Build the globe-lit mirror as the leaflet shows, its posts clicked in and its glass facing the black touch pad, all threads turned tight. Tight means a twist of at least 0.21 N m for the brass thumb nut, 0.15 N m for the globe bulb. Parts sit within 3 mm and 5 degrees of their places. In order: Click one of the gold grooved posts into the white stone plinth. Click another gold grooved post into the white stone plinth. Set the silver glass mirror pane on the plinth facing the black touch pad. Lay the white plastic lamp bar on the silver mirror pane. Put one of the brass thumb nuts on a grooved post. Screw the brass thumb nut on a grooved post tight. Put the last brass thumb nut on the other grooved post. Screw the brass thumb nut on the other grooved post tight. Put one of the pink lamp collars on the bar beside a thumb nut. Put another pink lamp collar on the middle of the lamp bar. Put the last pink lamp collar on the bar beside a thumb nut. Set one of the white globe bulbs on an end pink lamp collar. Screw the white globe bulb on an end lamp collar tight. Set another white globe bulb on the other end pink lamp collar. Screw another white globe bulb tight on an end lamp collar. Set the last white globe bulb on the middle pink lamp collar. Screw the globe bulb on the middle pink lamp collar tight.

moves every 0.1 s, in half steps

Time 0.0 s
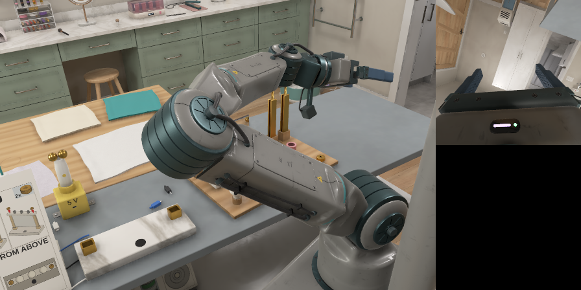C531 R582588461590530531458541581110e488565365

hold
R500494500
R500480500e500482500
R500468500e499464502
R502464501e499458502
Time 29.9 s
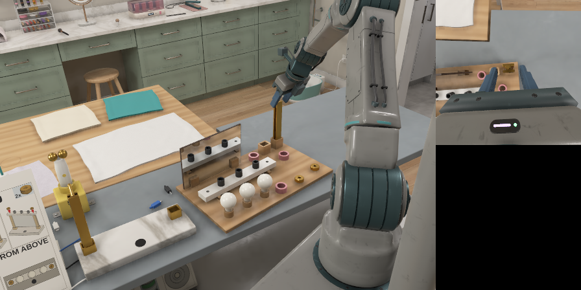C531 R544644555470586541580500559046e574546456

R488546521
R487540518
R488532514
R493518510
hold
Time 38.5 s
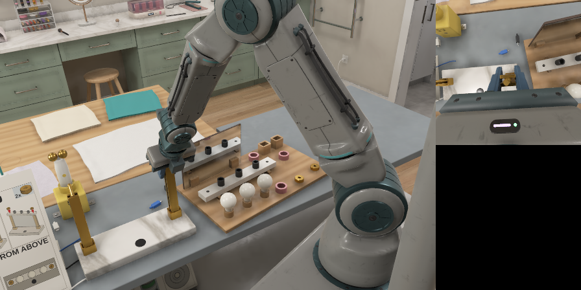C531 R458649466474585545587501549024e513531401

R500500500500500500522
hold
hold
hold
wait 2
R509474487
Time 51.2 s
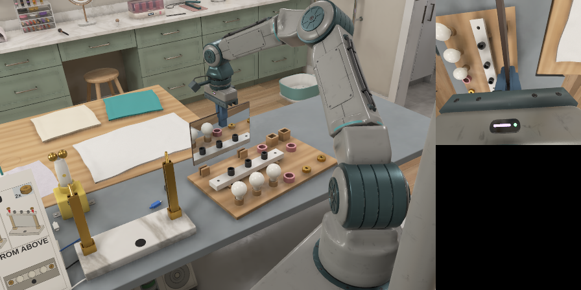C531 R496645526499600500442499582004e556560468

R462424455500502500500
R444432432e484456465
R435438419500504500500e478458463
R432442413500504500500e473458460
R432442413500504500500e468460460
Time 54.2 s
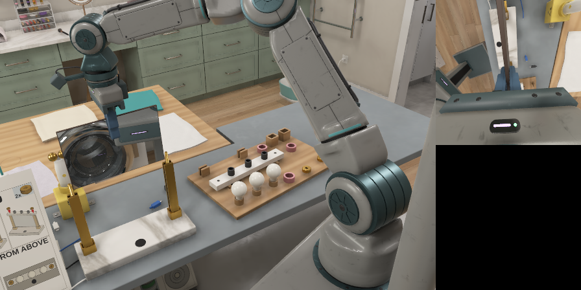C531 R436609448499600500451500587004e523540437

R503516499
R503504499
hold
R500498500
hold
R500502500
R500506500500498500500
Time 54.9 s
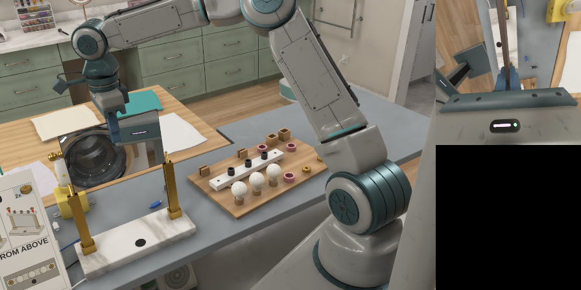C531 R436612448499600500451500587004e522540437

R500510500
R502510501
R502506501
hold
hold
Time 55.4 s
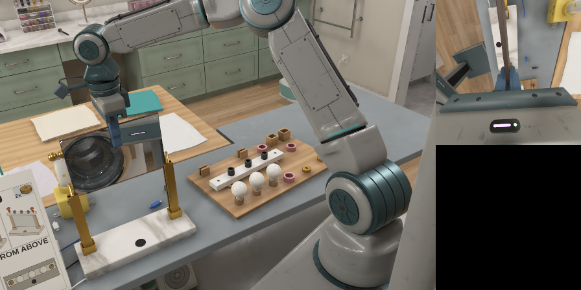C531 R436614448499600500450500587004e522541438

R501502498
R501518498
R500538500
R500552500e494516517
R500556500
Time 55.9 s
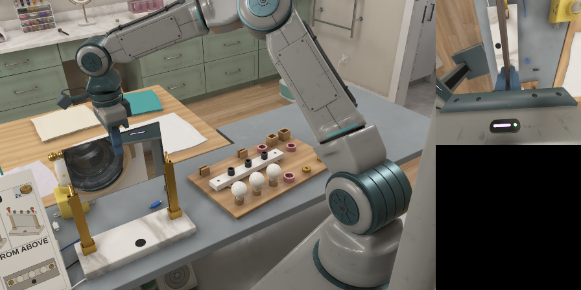C531 R436622448499600500450500587004e521543440

R502556501
R503556499
R501558498
R500556500
R500556500
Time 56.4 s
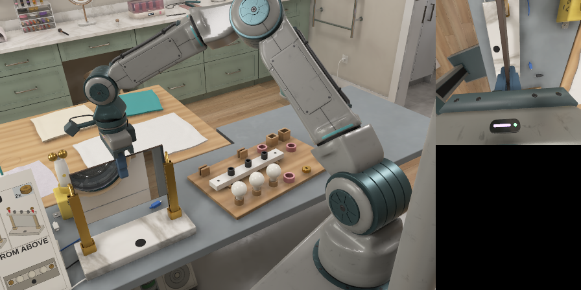C531 R436638448499600500450500587004e518547443

R503556499
R501548498
R502538501
R500518500
R501504498
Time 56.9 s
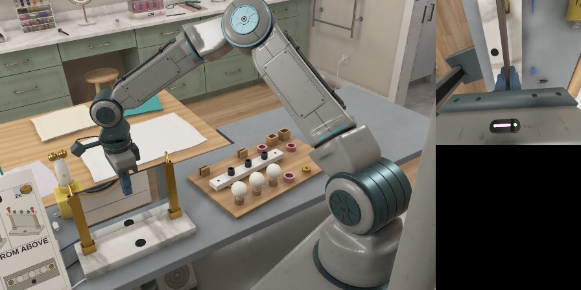C531 R436650448499600500450500587004e514552445

hold
hold
R500498500
R500502500
R500504500
R502506501
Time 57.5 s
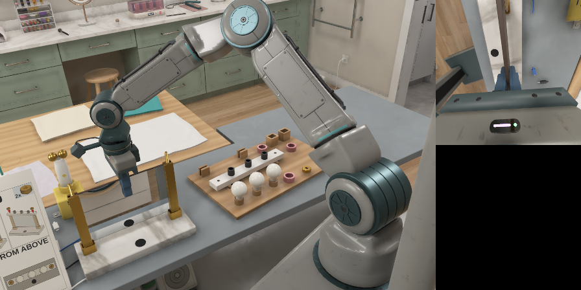C531 R435651448499600500450500587004e514552445

R502506501
hold
R500498500
hold
hold
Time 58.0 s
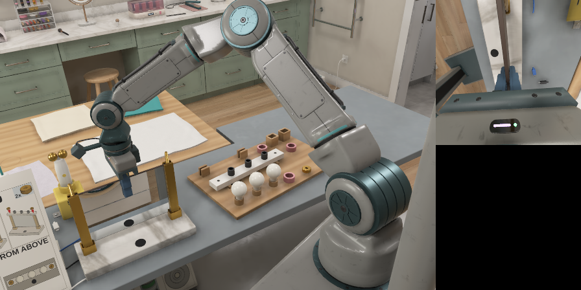C531 R436651448499600500450500587004e514552445

hold
hold
hold
R500500500500500500525
hold
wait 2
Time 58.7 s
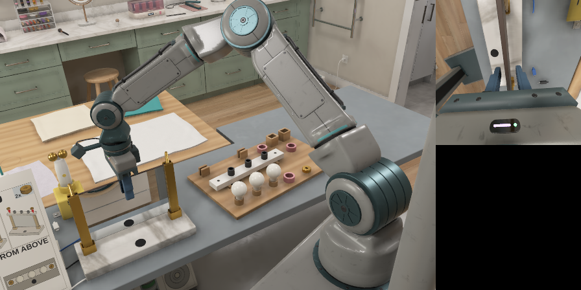C531 R435651448499600500450500587029e514552446

hold
hold
R502474501
R500444500
R500424500
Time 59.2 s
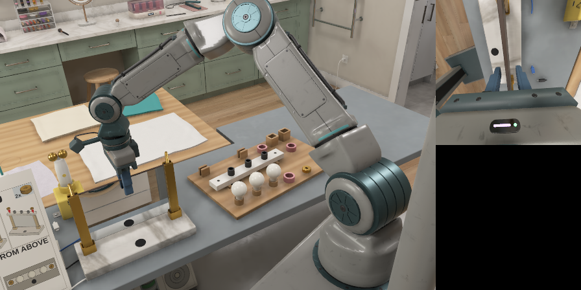C531 R436645448499600500450500587029e516550444

R502420505502500501509
R507432535508500511500
R517450569518498522517
R527474598526498533500
R533492614529498537509e575464497
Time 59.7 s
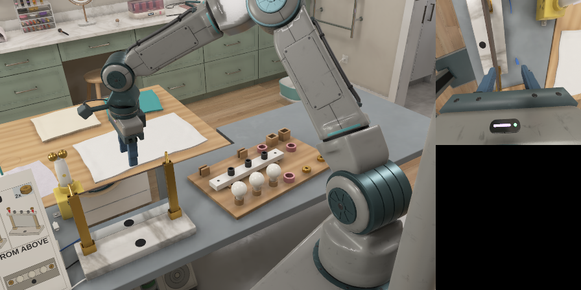C531 R439630461484598512451481585052e528539440

R543500617529496532500e569474501
R553502613526496524504
R566500606522498515500
R574498599518498509500
R584500593515500501500
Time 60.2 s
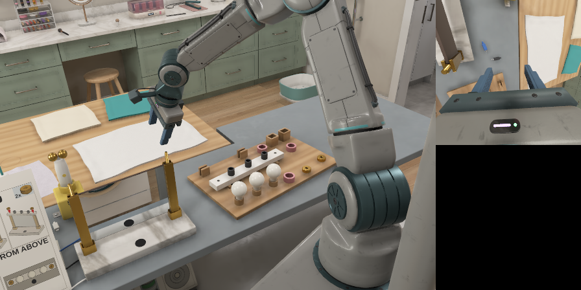C531 R454630490465588533455454576064e544534440

R591502587512500495500
R595506578507500490500
R601514572502498487500e554512527
R604526565495498484500e557522537
R605538554488498483500e555528543
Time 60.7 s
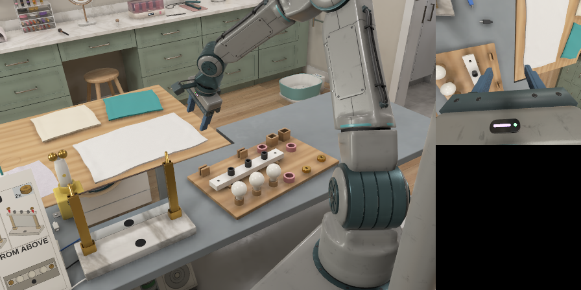C531 R481633511473589536450455574064e558536445

R605550541480498481500e553536546
R607560528475498479500e549546551
R604568520469498478500
R601572512467498477500
R589574508469498478500
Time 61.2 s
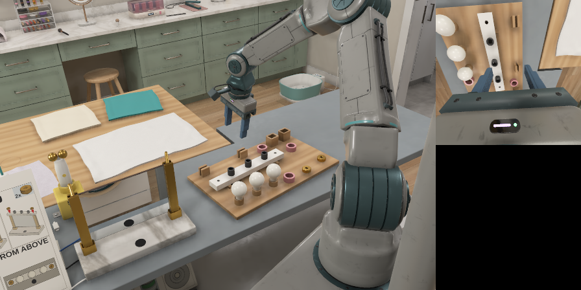C531 R509650518491599512442485580065e570548459

R572572507475500483500
R543562503485500490500
R515548501
R501526498
R498508499
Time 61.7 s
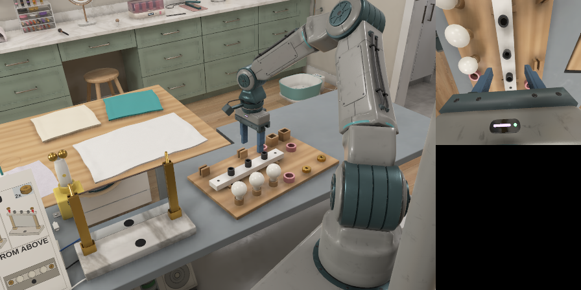C531 R519664519499600500441500581064e572558466

hold
hold
R493518492
R487538487
R486550484501500498500
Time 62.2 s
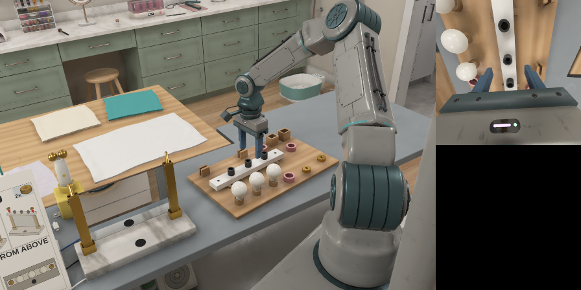C531 R517670517499600500441499581064e570559467

R487552487
R491552491e491526518
R497548496
R500542500
R500534500
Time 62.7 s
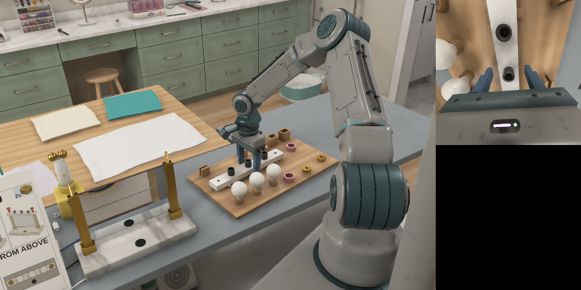C531 R516682516499600500441500581064e567566472

R498520499
hold
hold
hold
R500500500500500500460
R500500500500500500460
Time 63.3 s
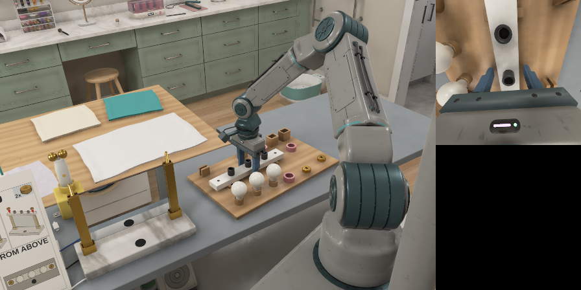C531 R516684516499600500441499581044e566567473

R500500500500500500460
R500500500500500500490
R500484500500500500490
R500460500500500500490
R496436500
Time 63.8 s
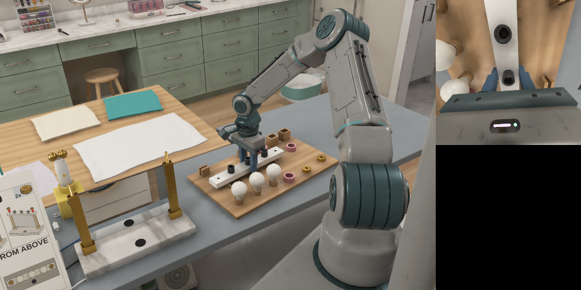C531 R516680516499600500441499581039e567565471

R486422497
R460422496
R420432490500502500500
R394440484500504500500e443490494
R385442479500504500500e436494493
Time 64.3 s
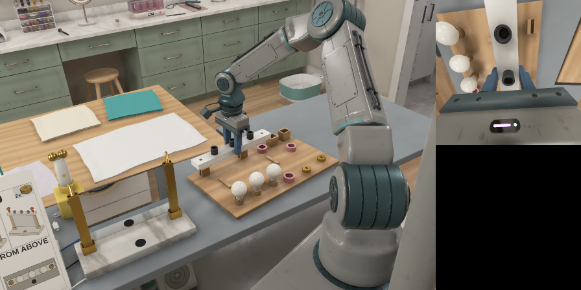C531 R501662514499600500442499582039e560557467

R391442473500504500500e435492488
R393440463500504500500e436488484
R396438453502504501500e439484479
R402438445502504501500e441484475
R406440438500504500500e444484473
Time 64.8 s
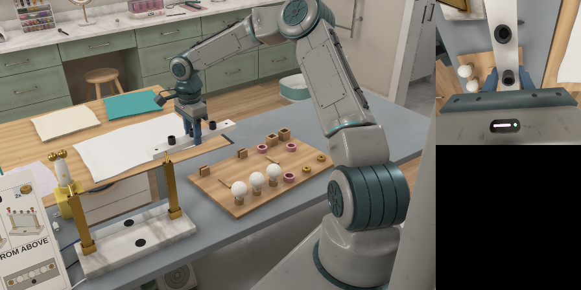C531 R472646503499600501446499584039e543554462

R411438432500504500500e446482469
R416438425500504500500e450480466
R422438419500504500500e453480464
R429440414e459478462
R437442406500502500500e465476458
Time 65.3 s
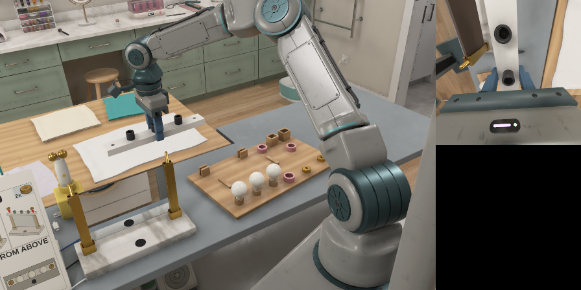C531 R450629482499600500448499586039e530549452

R445446404500504500500
R451454405
R464478424500502500500
R479510456
R492524485
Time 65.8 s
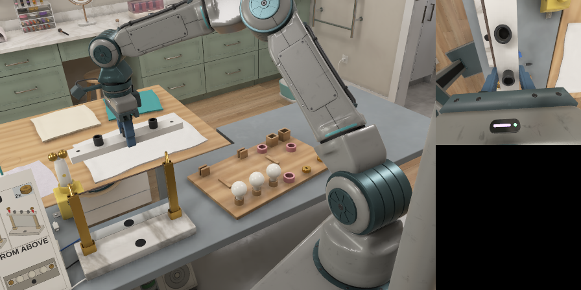C531 R438622461500600501450499587039e523545444

R498514499
hold
R501498498
hold
R497502492
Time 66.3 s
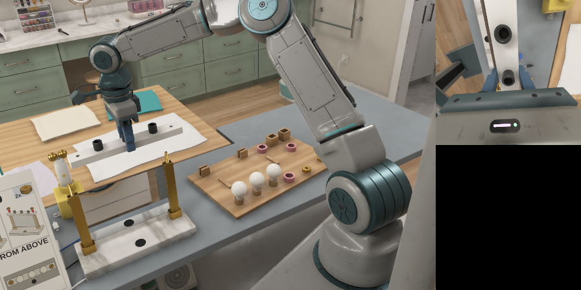C531 R438624461499600500450499587039e522545444

R496504476
R492506462
R491506460
R491506460499500502500
R492508458
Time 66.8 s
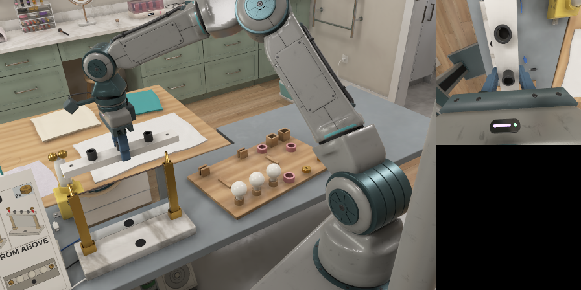C531 R436626452499600500450499587039e521544441

R493510465
R496518480
R499518493
hold
hold
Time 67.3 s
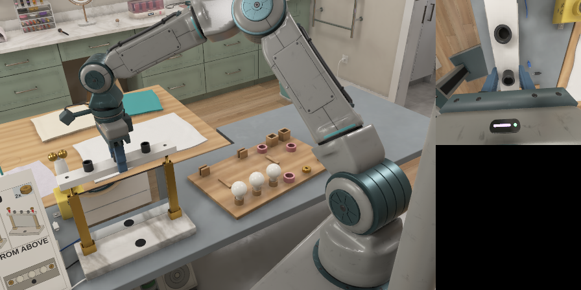C531 R435629447499600500450499587039e519544440

hold
R500502500
R500506500
R500510500
R500510500
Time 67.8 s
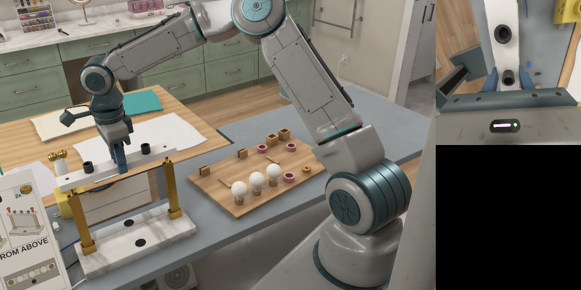C531 R435631447499600500450499587039e519544440

R500510500e500508509
R500510500
R502510501
R500508500
R500510500
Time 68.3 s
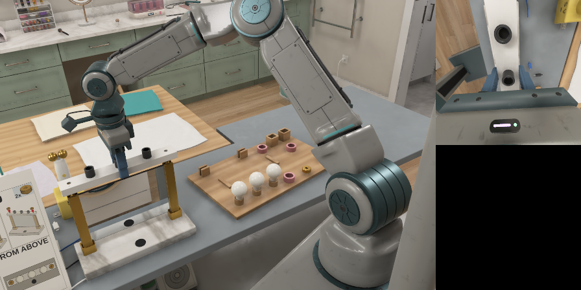C531 R435634447499600500450499587039e518546442

R500510500
R500510500
R500510500
R502510501
R502510501
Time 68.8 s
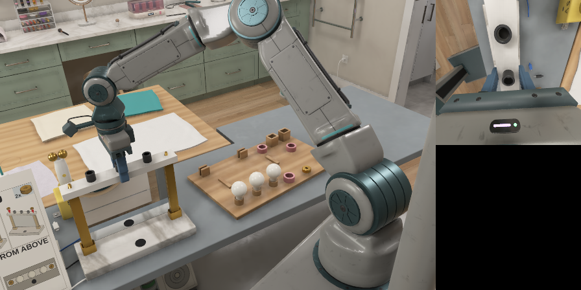C531 R435637447499600500450499587039e517547442

R500510500
R500510500
hold
R500500500
hold
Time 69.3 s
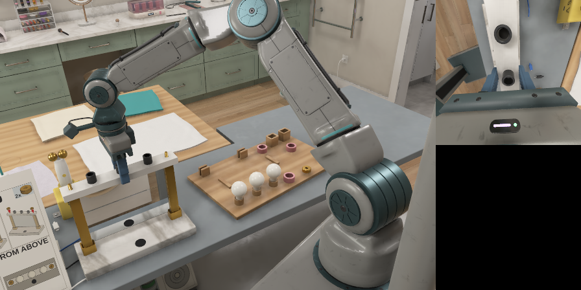C531 R435638447499600500451499587039e517547443

hold
hold
hold
hold
R500500500500500500521
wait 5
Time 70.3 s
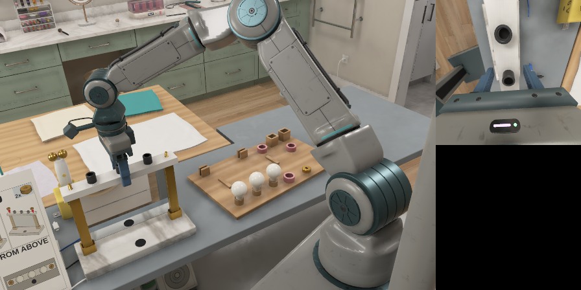C531 R435638447499600500451499587060e517547443

R500472500
R502442501
R508420506502504501500
R517420520501510503497
R543448548503524508500
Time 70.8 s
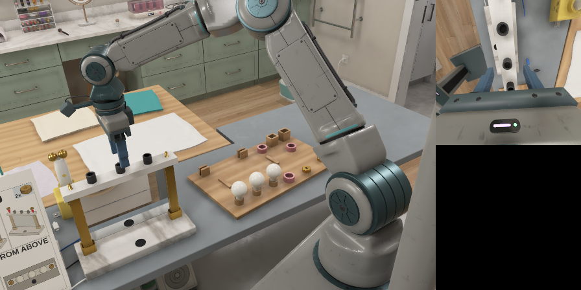C531 R436623449498600501453498588057e522542439

R572480580506538514500
R587496594507546517500e584458488
R589500595508548515496e577464484
R587502594508546515500e568470480
R589500595510546516497e561474476
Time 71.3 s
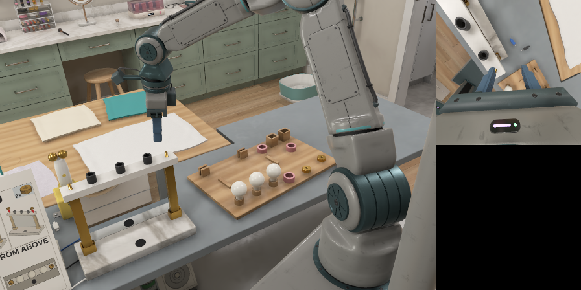C531 R458621473486598511493488599053e542531435

R591500596510548516500
R588500597510548516500
R586500596508546515500
R589500595508546515496
R594504593508548515500
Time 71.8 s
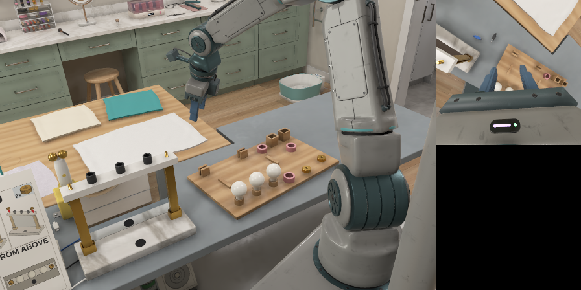C531 R482621498480594527538482591046e553527430

R597508588506548514500
R601514581505546513500
R606520575501546512497
R612530562496546507500e527510522
R615540548491544505500
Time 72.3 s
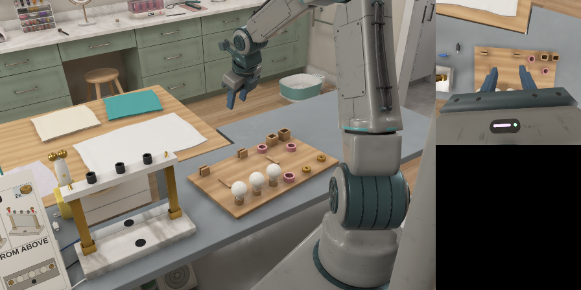C531 R510625519484592537574487566043e560528433

R616552528486538502500
R614560509482534500500
R610570490477528497500
R606574474471524495500
R602578465470522494500
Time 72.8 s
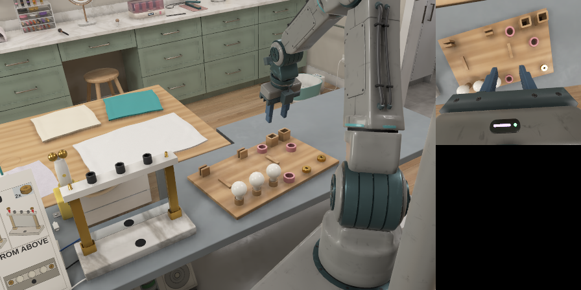C531 R538640521492597525590496544043e568533441

R599578462470520494500
R589578464471516495500
R575576470475514497500
R545566482486510497500e524536537
R517552493
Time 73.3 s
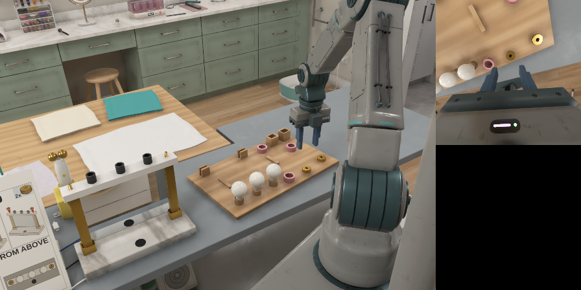C531 R562663512498600500596502529043e576542451

R502528496
hold
R500500500
hold
R499504502
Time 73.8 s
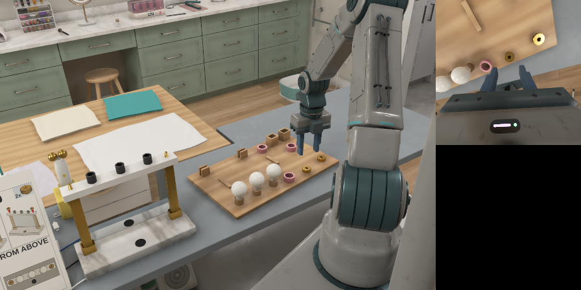C531 R562667512499600500596501529043e577544453

R500526504
R501550507501500498500
R503562508
R502562505
R500556500
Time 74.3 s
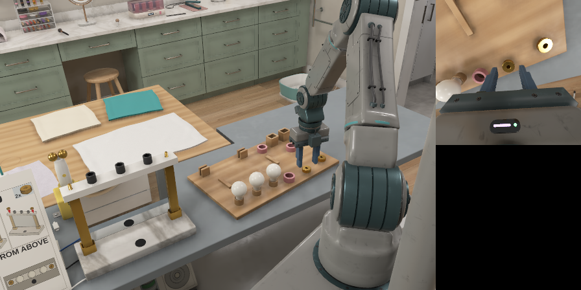C531 R562680513499600500596500529043e576551460

R500546500
R500526500
hold
hold
hold
hold
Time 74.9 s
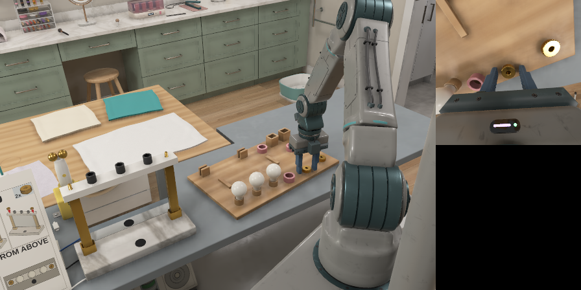C531 R562685513500600501596500528043e575555463

R500500500500498500460
R500500500500498500460
R500500500500500500468
hold
R500486500
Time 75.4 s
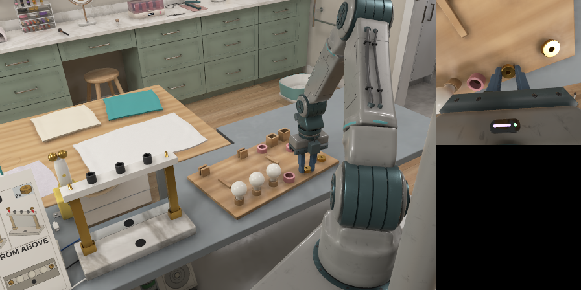C531 R562685513500600500596500529026e575555463

R500460500
R491434500503496499500
R475420501507488499500
R445428507514472498500
R410446511523452498500
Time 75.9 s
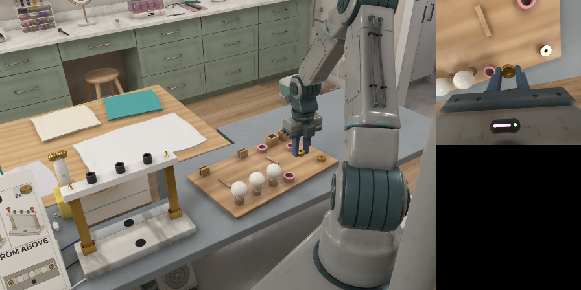C531 R554668514500600509590496543026e572545455

R383460511529440496500
R377462511531436495500
R376462508531434495500
R375462505531434495500
R376460499529434494500
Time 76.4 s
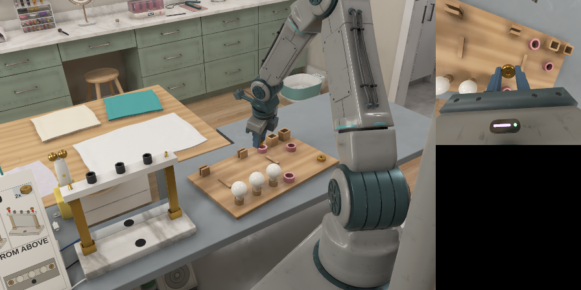C531 R521658517492593535550474583026e556537447

R376460490528432494500e452484472
R377460482527430491500e458486473
R378458476526430488500e460488472
R380458468523428485500e468490475
R383458462521428484500
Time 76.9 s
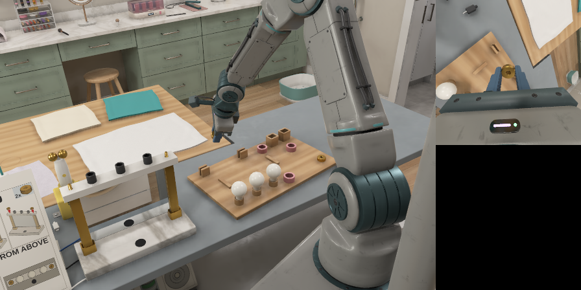C531 R491648511477586545494453588026e545534439

R385458457520428481500
R389458450520428481500
R390460443519428480500
R394460439518430478500
R397460433516430477500
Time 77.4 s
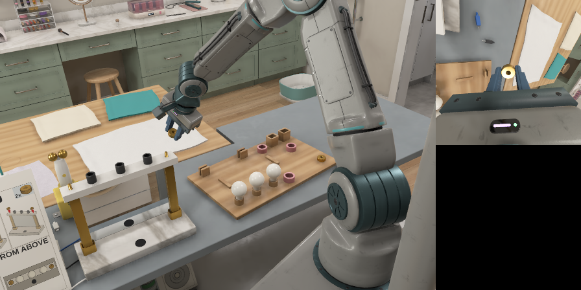C531 R458636496464585539429448548026e542534439

R400460426512430477500
R405462422510432476500
R409464417508434475500e474532534
R415464411504436473500
R421464407503440472500
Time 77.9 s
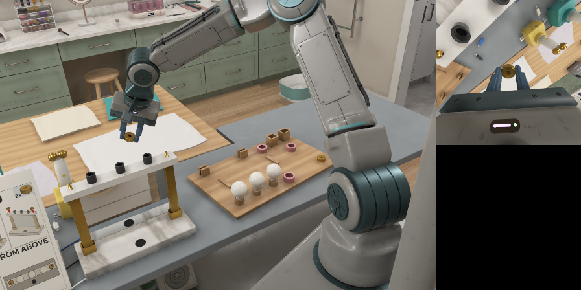C531 R434625474466591523406467493026e536541447

R426464401498442472500
R433464396496444471500
R438466396495448469500
R441466393494450468500
R443470394494452468500
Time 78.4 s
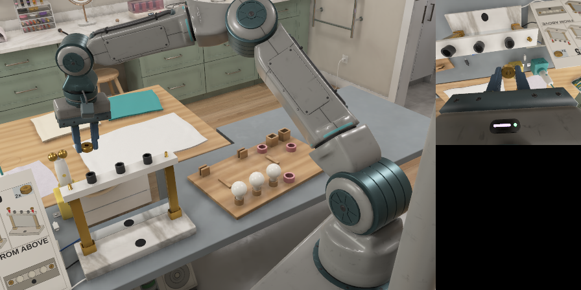C531 R416616446486599506415491447026e515551445

R448476403494454471500e394554452
R461494425495464478500e416550458
R478520458497480487500e452534479
R494526486
R501514498
